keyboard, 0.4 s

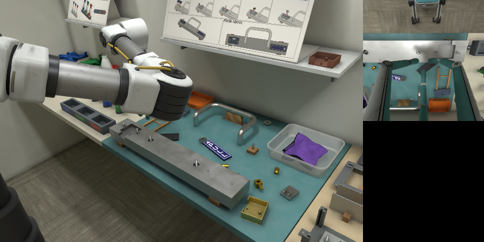R -166 507 896, -1 100 0, -29 0 96, 30, tips 0 -21 199, 18 11 199, -18 11 199. Base. Camera 672, -4 52 85, 100 8 0

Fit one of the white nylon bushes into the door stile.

B 94 -3 0.0
